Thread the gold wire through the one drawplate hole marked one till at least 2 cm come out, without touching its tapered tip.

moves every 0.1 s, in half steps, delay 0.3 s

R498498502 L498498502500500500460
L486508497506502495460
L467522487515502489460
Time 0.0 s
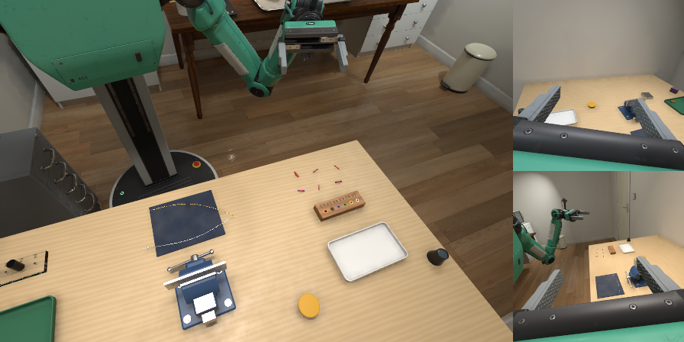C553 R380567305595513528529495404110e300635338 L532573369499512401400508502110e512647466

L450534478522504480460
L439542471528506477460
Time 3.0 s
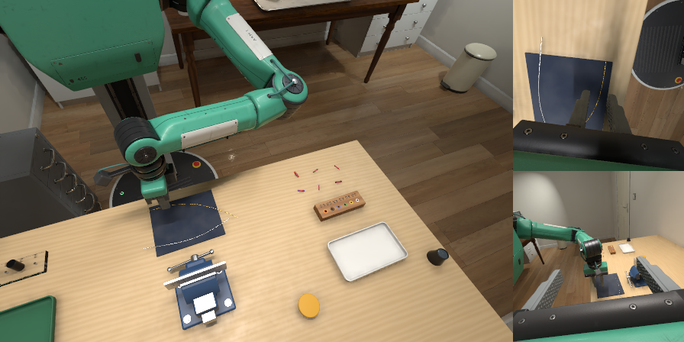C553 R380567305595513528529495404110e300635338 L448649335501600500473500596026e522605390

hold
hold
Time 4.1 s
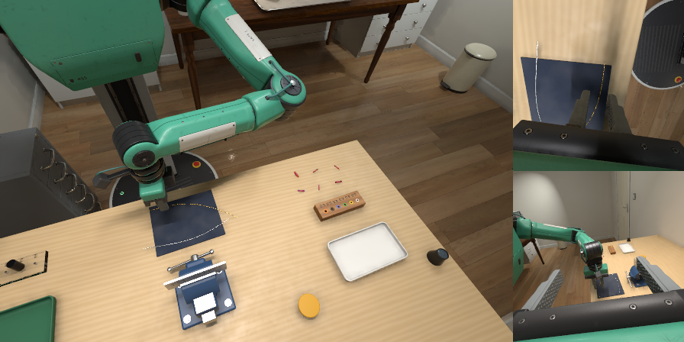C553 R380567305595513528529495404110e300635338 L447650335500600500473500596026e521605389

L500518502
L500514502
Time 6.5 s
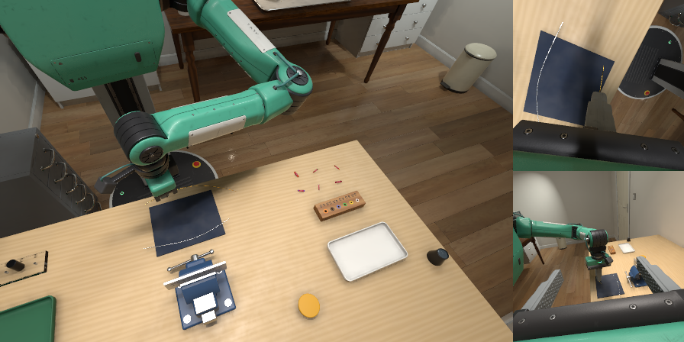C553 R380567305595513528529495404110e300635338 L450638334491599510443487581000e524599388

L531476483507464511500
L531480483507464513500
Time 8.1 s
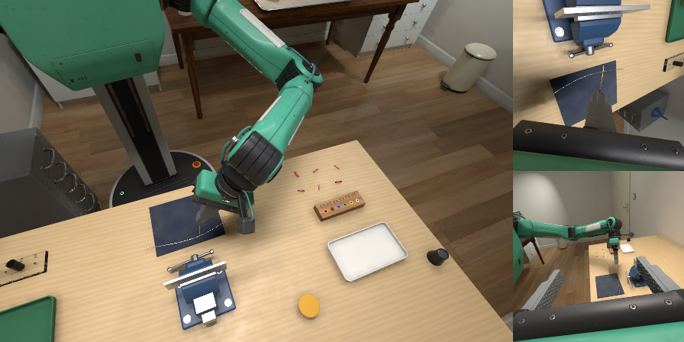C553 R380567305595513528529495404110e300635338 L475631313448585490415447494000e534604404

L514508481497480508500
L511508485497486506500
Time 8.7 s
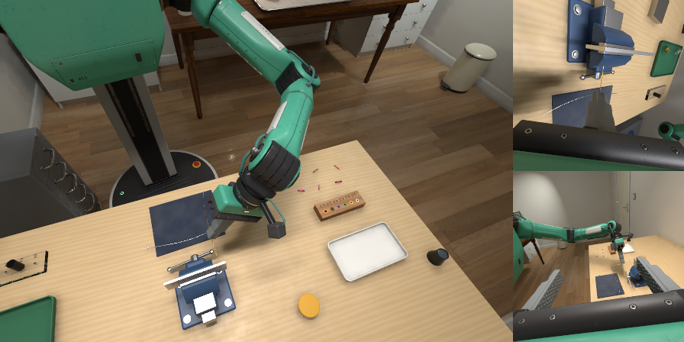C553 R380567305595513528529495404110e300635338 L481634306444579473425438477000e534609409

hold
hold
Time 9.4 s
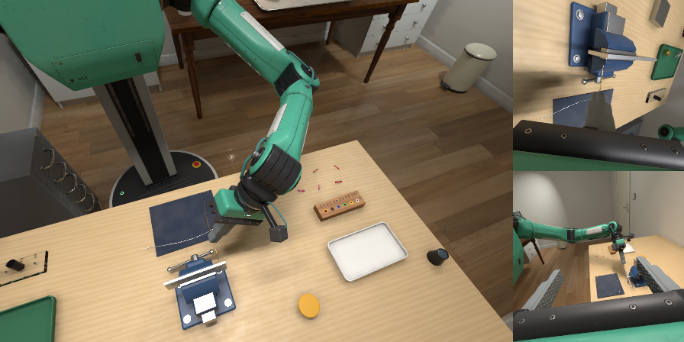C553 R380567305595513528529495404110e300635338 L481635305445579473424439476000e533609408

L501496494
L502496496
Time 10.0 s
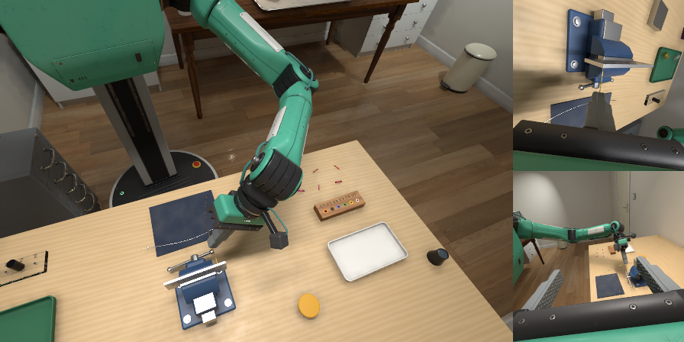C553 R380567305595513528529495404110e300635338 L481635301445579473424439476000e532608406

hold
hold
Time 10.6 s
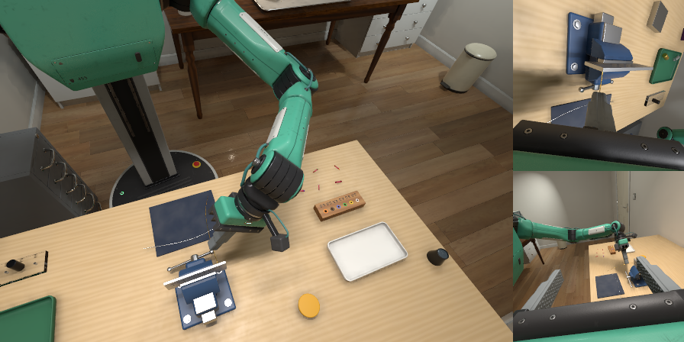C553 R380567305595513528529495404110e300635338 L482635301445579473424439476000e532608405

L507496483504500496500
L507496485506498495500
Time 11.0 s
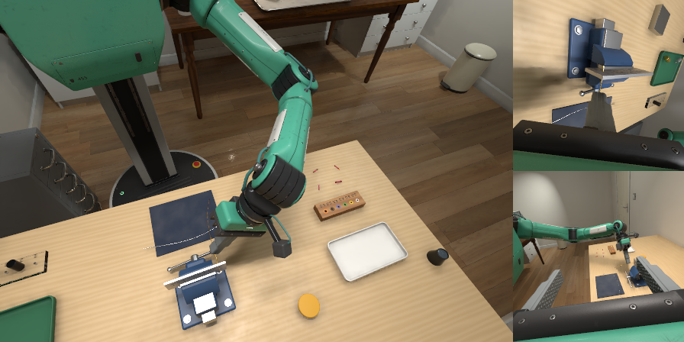C553 R380567305595513528529495404110e300635338 L483635298446580475423441475000e531607402

L505498490502500496500
L503498494
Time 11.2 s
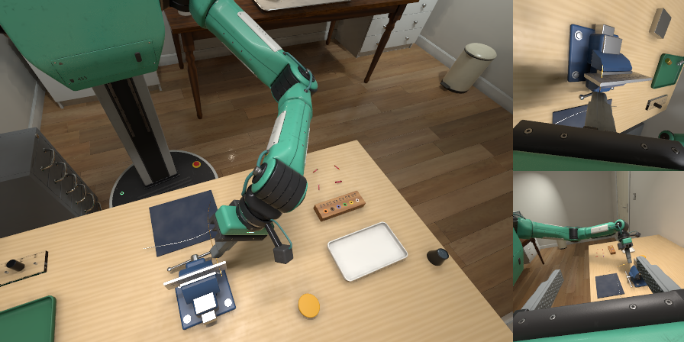C553 R380567305595513528529495404110e300635338 L484635296447582476423442474000e530605400

hold
hold
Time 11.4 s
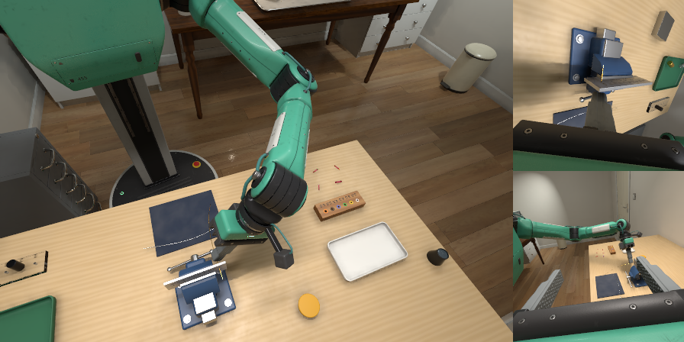C553 R380567305595513528529495404110e300635338 L484635294449583478422444473000e529604398

hold
L500498502
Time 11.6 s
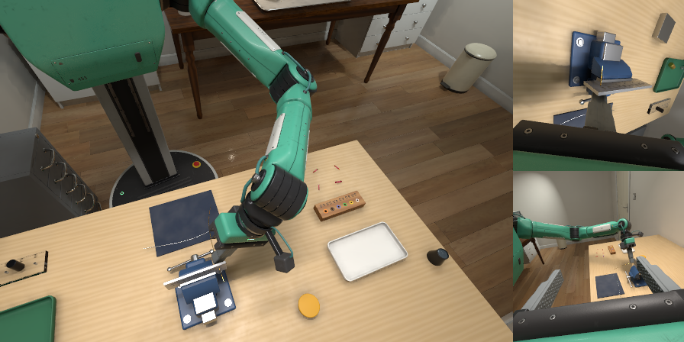C553 R380567305595513528529495404110e300635338 L485635293450583478421445472000e528603397

L500498502500500500513
hold
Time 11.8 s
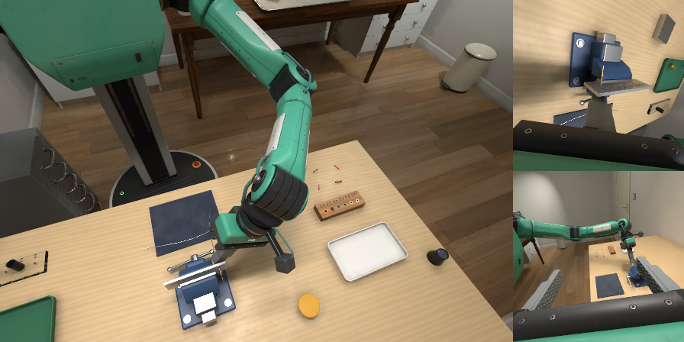C553 R380567305595513528529495404110e300635338 L485635293450583478421445472000e528603396

hold
hold
L505488508
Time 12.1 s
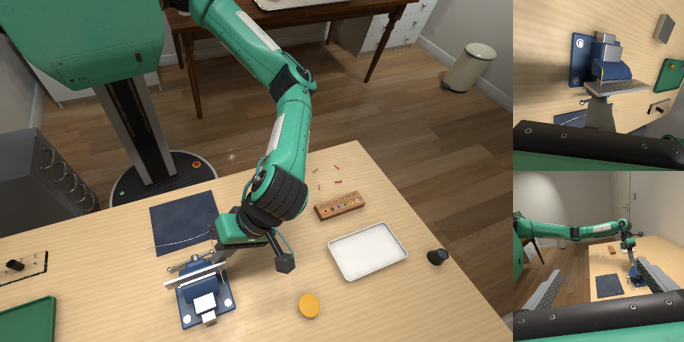C553 R380567305595513528529495404110e300635338 L485635293450583478421445472003e528603396

L513472515
L524452526
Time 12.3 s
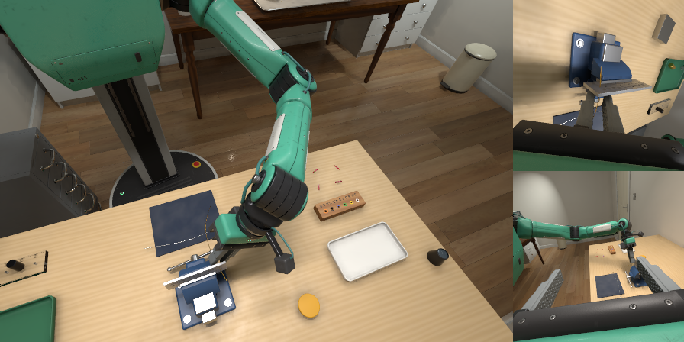C553 R380567305595513528529495404110e300635338 L485635293450584478421445472013e528603396

L530436542
L533426553
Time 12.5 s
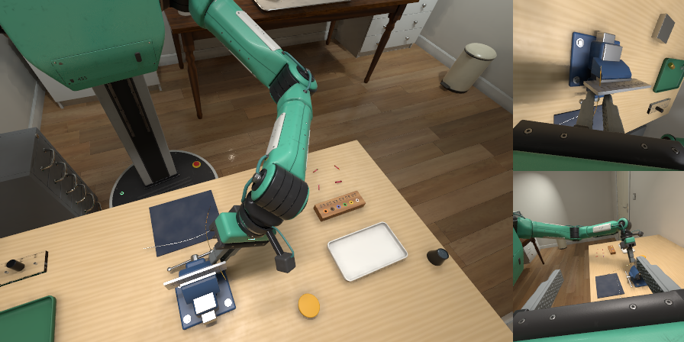C553 R380567305595513528529495404110e300635338 L485633294450584478421445472013e529603396

L532424563
L525432560
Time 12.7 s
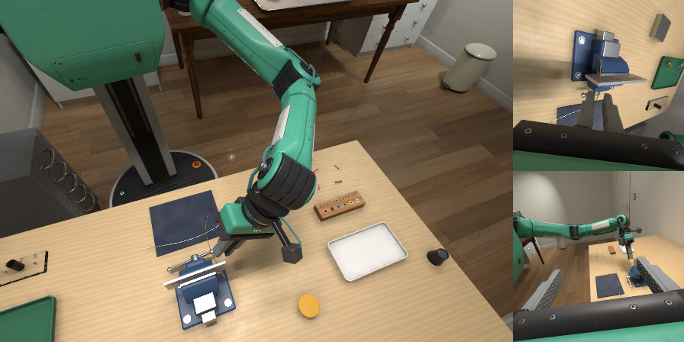C553 R380567305595513528529495404110e300635338 L488628296450584478421445472013e531601398

L519446553
L511464537
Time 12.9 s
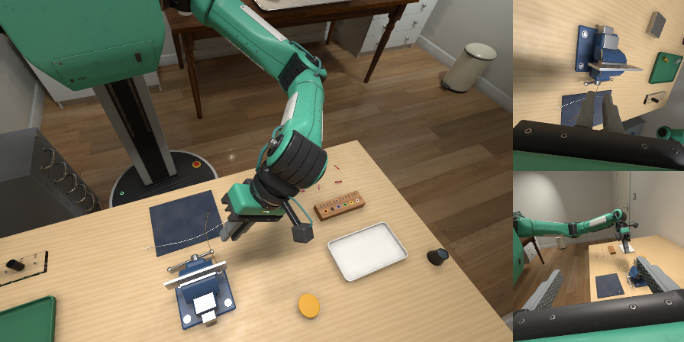C553 R380567305595513528529495404110e300635338 L491620302450584478421445472013e535599402

L504482518
hold
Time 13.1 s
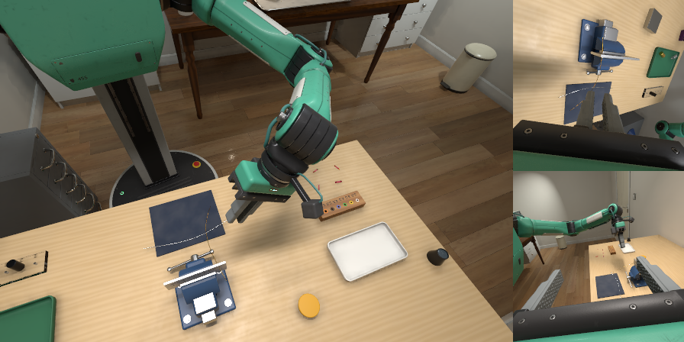C553 R380567305595513528529495404110e300635338 L494614308450584477421445472013e538596407

hold
hold
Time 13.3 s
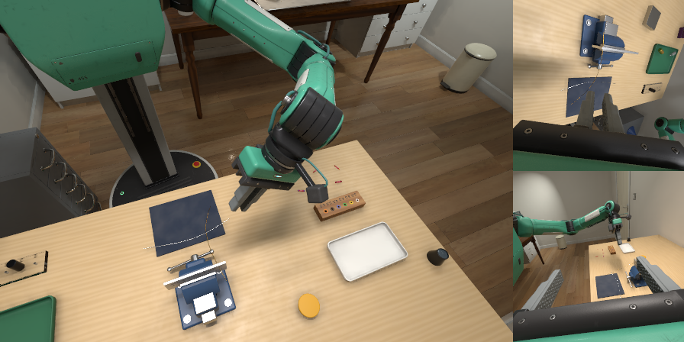C553 R380567305595513528529495404110e300635338 L495611311450584477421445472013e541595410

hold
L500498504
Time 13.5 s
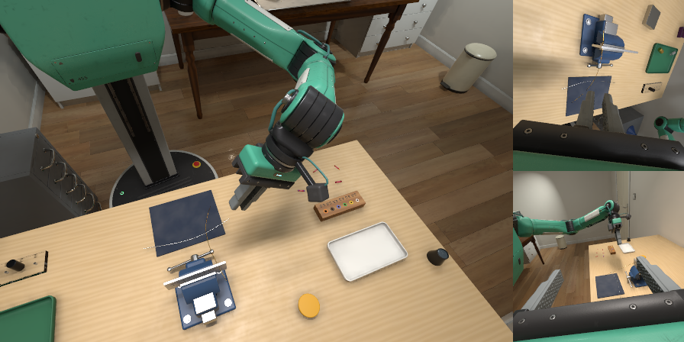C553 R380567305595513528529495404110e300635338 L495611311450583478421445472013e541595410

hold
hold
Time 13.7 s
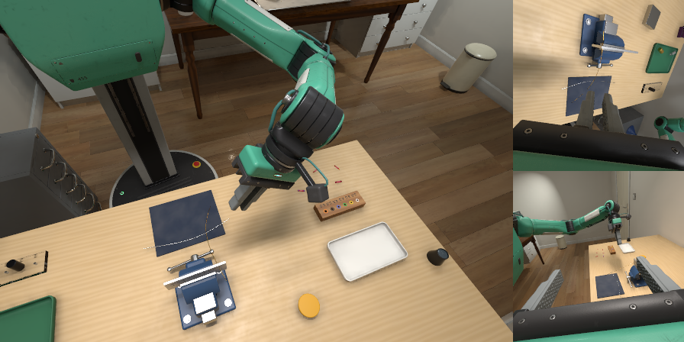C553 R380567305595513528529495404110e300635338 L495611311450584478421445472013e541595410

hold
hold
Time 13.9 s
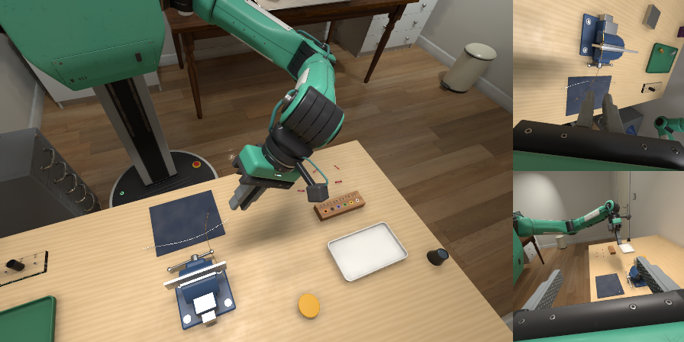C553 R380567305595513528529495404110e300635338 L495611311450584478421445472013e541595410

hold
hold
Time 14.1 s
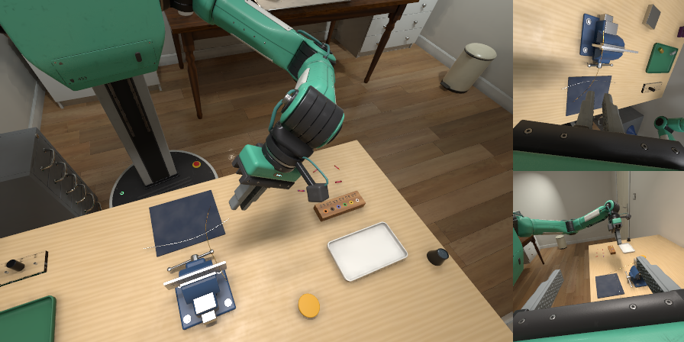C553 R380567305595513528529495404110e300635338 L495611311450584478421445472013e541594410

hold
hold
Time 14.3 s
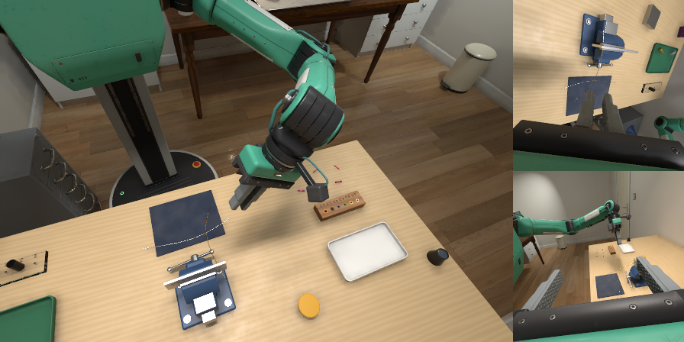C553 R380567305595513528529495404110e300635338 L495611311450584478421445472013e541595410

done
